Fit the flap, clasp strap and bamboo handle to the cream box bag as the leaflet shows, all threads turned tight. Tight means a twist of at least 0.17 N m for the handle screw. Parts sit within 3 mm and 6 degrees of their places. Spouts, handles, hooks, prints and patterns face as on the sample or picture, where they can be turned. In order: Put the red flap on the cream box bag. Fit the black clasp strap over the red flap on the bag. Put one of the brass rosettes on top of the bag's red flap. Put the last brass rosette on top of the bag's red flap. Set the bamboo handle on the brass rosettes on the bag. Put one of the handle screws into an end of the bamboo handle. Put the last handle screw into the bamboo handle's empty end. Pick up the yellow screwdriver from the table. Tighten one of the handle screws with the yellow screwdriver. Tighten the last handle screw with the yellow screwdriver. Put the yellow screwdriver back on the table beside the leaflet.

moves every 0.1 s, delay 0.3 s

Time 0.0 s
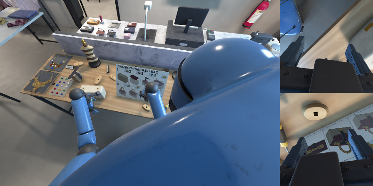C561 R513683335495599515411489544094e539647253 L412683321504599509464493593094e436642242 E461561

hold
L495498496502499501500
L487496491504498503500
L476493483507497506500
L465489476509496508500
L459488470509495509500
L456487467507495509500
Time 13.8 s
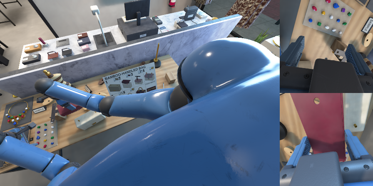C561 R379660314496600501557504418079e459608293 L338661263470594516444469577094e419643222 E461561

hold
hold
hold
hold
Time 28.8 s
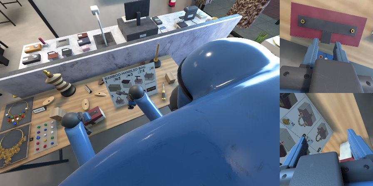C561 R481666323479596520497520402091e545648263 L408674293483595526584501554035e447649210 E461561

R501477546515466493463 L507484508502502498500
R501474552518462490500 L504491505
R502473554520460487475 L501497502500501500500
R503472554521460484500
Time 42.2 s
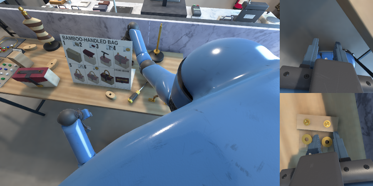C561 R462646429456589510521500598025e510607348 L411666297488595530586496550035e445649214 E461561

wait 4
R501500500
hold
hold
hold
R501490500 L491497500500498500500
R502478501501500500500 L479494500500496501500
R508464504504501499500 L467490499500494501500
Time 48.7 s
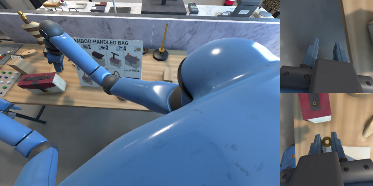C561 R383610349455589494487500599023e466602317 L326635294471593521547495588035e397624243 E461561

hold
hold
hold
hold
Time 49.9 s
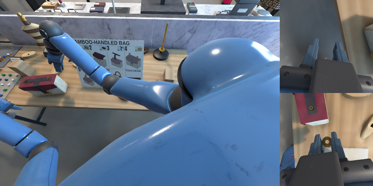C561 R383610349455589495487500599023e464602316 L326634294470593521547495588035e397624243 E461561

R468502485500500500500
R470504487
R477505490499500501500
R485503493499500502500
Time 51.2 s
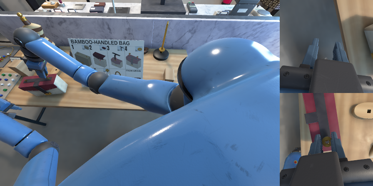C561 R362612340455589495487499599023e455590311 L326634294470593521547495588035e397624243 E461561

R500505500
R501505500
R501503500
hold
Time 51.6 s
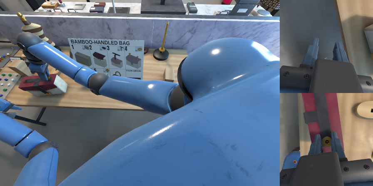C561 R362616339456590494486499599023e456591310 L326634294470593521547495588035e397624243 E461561

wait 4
R501499500
hold
hold
R501499500500500500510
hold
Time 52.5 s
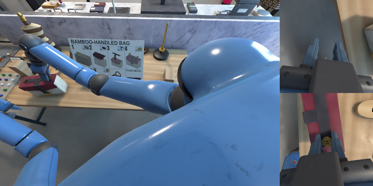C561 R362618339456590494486500599023e456592310 L326634294470593521547495588035e397624243 E461561

hold
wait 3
R500498500
R502491500
R505484500
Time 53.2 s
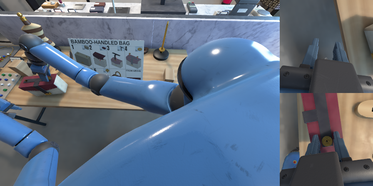C561 R362617339456590494486500599033e456592310 L326634294470593521547495588035e397624243 E461561

R507482501
R507484501
R505491500
R502497500
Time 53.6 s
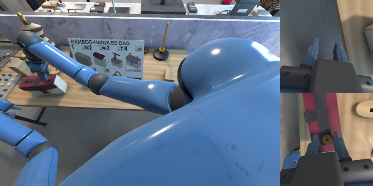C561 R364613339456590494486499599033e456591311 L326634294470593521547495588035e397624243 E461561

hold
hold
hold
hold
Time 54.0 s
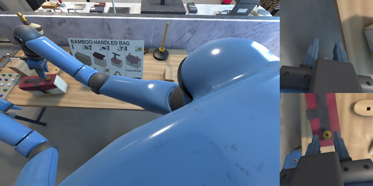C561 R365610340456590494486500599033e456591311 L326634294470593521547495588035e397624243 E461561

R507498503504496499500
R514498508509492497497
R523501514515488496500
R528505518518484495500
R529510518518483494500
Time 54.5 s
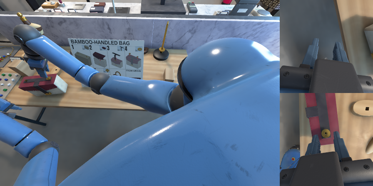C561 R368609341458591498480493598033e457592311 L326634294470593521547495588035e397624243 E461561

R526512517517484494500
R519511513513487495500
R513507509508492496500
R507503504504496497500
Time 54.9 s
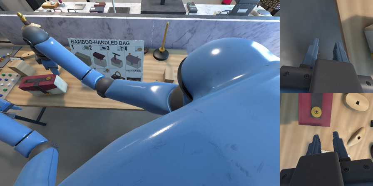C561 R380613349464592512456471585030e461602311 L326634294470593521547495588035e397624243 E461561

R502501501
hold
hold
hold
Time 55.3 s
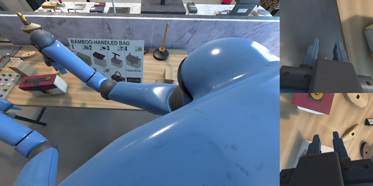C561 R383615351467593517448467579030e463604311 L326634294470593521547495588035e397624243 E461561

hold
B498497502
B492489506
B483478512
B475468517
B471462521
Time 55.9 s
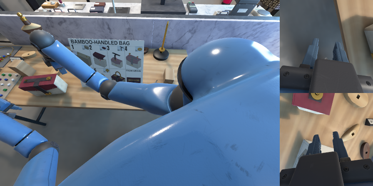C561 R384615351467593517448467579030e464604310 L326635294470593521547495588035e399624243 E461561

B470460522
B472463521
B477469517
B484478512
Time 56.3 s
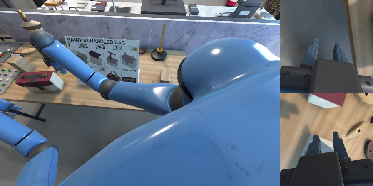C561 R383615351467593517448467579030e464604310 L326634294470593521547495588035e399624242 E461561

B492490506
hold
hold
hold
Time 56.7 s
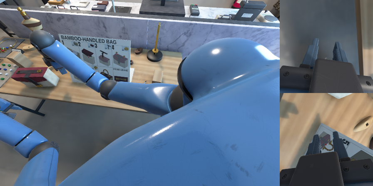C561 R383615351466593517448467579030e461604310 L325633294470593521547495588035e396624243 E461561

hold
hold
hold
hold
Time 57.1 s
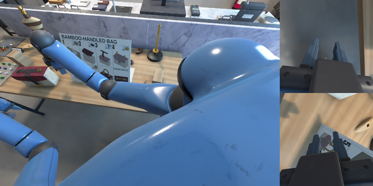C561 R384616351467593517448467579030e464604311 L326635294470593521547495588035e398624243 E461561

hold
hold
R508493503500502504500
R517484507500504508500
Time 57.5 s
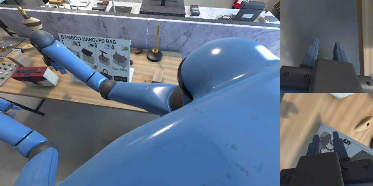C561 R383615351467593517448467579030e463604311 L326634294470593521547495588035e397624243 E461561

R524473515502505510500
R528464522504506512500
R529458526506507513500
R528455529508508512500
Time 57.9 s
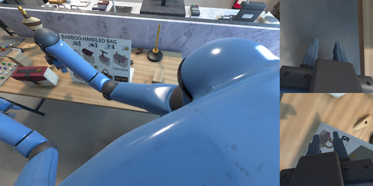C561 R388610353460590519454463581030e467608313 L326634294470593521547495588035e397624243 E461561

R528453529509508511500
R530453527510508511500
R536456524512508512500
R542460520513508512500
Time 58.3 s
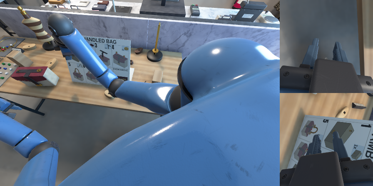C561 R400592365447578532471447580030e472609319 L326634294470593521547495588035e397624243 E461561

R549470517512508510500
R554478516511508507500
R556487519509509504500
R556493523508509501500
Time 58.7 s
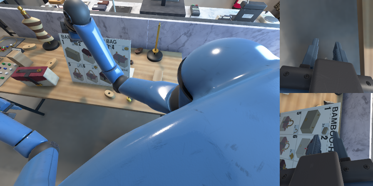C561 R417573375439560552491430571030e478612324 L326634294470593521547495588035e397624243 E461561

R555498528507508498500
R553500532505507497500
R551503535502507496500
R548505538501507495500
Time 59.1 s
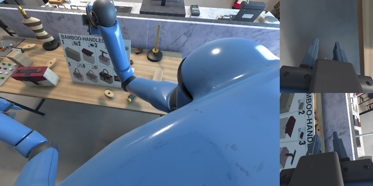C561 R442568384444549567503421561030e490616330 L326634294470593521547495588035e397624243 E461561

R545508542499507494500
R541512543496506495500
R535519544492504497500
R529526543489503498500
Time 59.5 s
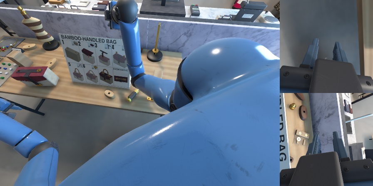C561 R464570400455550574504419558030e502616338 L326634294470593521547495588035e397624243 E461561

R518537538485501500500
R506547531481499502500
R493554519479498504500
R483556507478498505500
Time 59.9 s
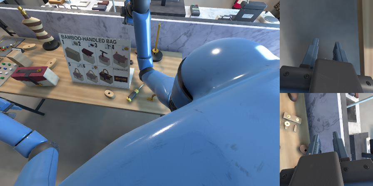C561 R478580419461562568504427569030e513613344 L326634294470593521547495588035e397624243 E461561

R476557498478497505500
R473556492479497505500
R472554488479497505500
R471552485480497504500
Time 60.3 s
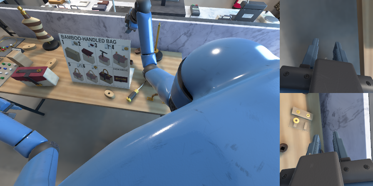C561 R475604426455578544505454588030e515613345 L326634294470593521547495588035e397624243 E461561

R472548485482497502500
R476542486484497502500
R483529489488498501500
R489518492492499501500
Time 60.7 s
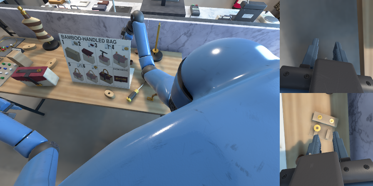C561 R462627421449584516503483599030e512614344 L326634294470593521547495588035e397624243 E461561

R495508496
R499502499499500500500
hold
hold
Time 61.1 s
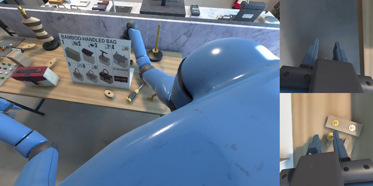C561 R455639417447585500500500600030e510612344 L326634294470593521547495588035e397624243 E461561

R502504506
R504508511
R501510508
R496510503
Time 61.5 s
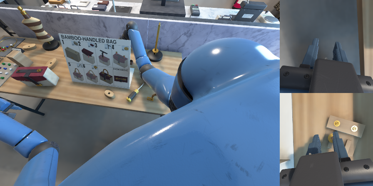C561 R455640417447585500500500600030e510611345 L326634294470593521547495588035e397624243 E461561

R494509501
R496506500
R498503500
hold
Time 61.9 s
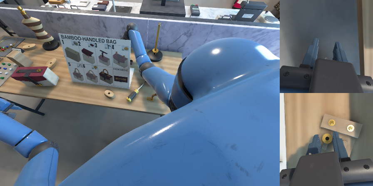C561 R455644420447585500500500600030e509610346 L326634294470593521547495588035e397624243 E461561

hold
R500499499500500500470
hold
R500500500
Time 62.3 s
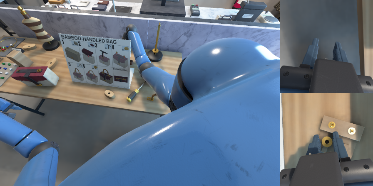C561 R454646420447585500500500600030e509610346 L326634294470593521547495588035e397624243 E461561

hold
hold
hold
hold
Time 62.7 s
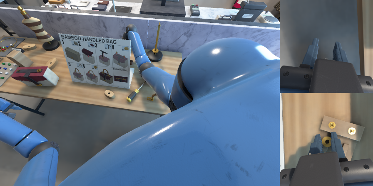C561 R454646420447585500500500600023e509610346 L326634294470593521547495588035e397624243 E461561

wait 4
R501501499
hold
hold
R500501500
R500499500
R500492500
R502485501
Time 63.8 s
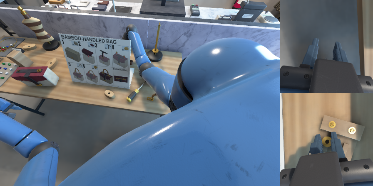C561 R454646420447585500500500600023e509610346 L326634294470593521547495588035e397624243 E461561

R513484504
R525489506
R526497507
R519502505
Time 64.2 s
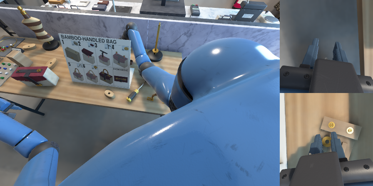C561 R456641421447585500501500600023e511609346 L326634294470593521547495588035e397624243 E461561

R510503502
R503501501
hold
hold
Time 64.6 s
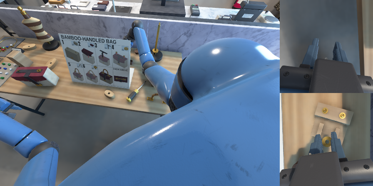C561 R464641423447585500500500600023e514609347 L326634294470593521547495588035e397624243 E461561

hold
R500497500 L500496500
R500492500e500493500 L500492500e500492500
R500486499e500486499 L500486500e501486499
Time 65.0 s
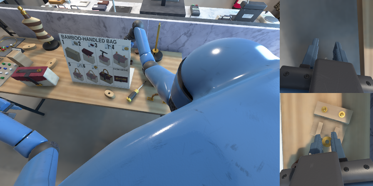C561 R465641423447585500500500600023e514609348 L326634294470593521547495588035e397624243 E461561

R500481499e500481499 L501481499e501481499
R501477499e500479500 L501477499e500479500
R501473500e500478501 L500473500e498477501
R500476500e500479501 L500476500e498478501
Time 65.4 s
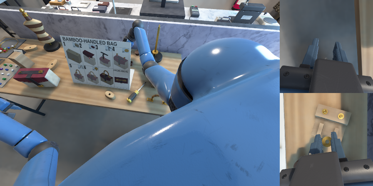C561 R465641423447585500500500600023e515609348 L326634294470593521547495588035e397624243 E461561

R500479500e500480500 L500480500e500480500
R500480500e500480500 L500480500e500480500
R500480500e500480500 L500480500e500480500
R500480499e500480500 L500480499e500480500
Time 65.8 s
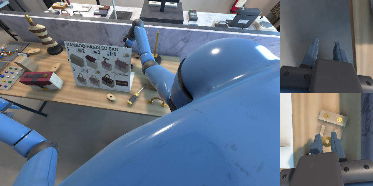C561 R465639423447585500500500600023e514610348 L326632294470593521547495588035e397625243 E461561

R500479499e500480500 L500479499e500480500
R500480500e500480500 L500480500e500480500
R500480500e500480500 L500480500e500480500
R501481500e500480500 L501481500e501481500
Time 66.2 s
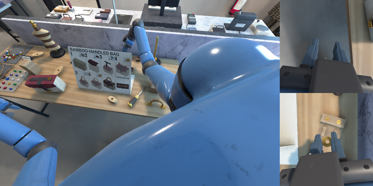C561 R465639423447585500500500600023e514609348 L326632294470593521547495588035e396624243 E461561

R501480500e500481500 L501480500e501481500
R500480500e500481500 L500480500e500481500
R500480500e500481500 L500480499e500481500
R500482499e500481499 L500482499e500481499
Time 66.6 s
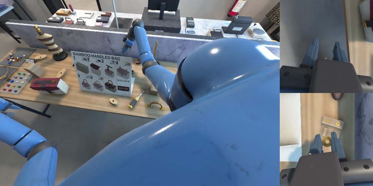C561 R465639423447585500500500600023e514609348 L326632294470593521547495588035e397624243 E461561

R500481499e500480499 L500481500e501480500
R500479500e500479500 L500479500e500479500
R500479500e500480500 L500480500e500480500
R501483500e500482499 L500483500e501482499
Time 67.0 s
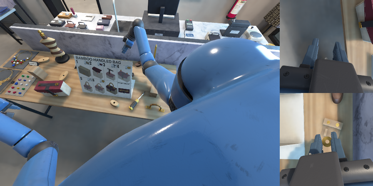C561 R465639423447585500500500600023e514609348 L326633294470593521547495588035e397624243 E461561

R500488500e501484499 L500488499e502485498
R500494500e500491499 L500494499e502492499
hold
hold
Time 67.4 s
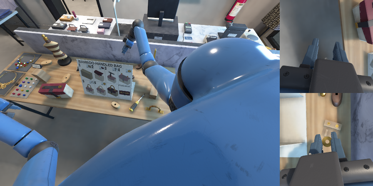C561 R465640423447585500500500600023e514609348 L326634294470593521547495588035e397624243 E461561

hold
hold
L501499500
B501502499
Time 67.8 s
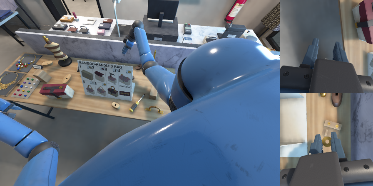C561 R465641423447585500500500600023e515609348 L326634294470593521547495588035e397624243 E461561

B503508495
B507517490
B510527486
B514535482
L495502498 B517541478
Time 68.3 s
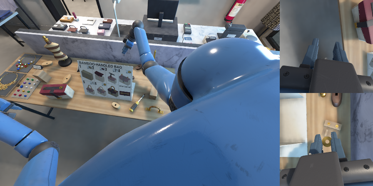C561 R464641423447585500500500600023e513609347 L325634294470593521547495588035e395624243 E461561

R497499498 B520547475
B522552472
B524556469
B525559467
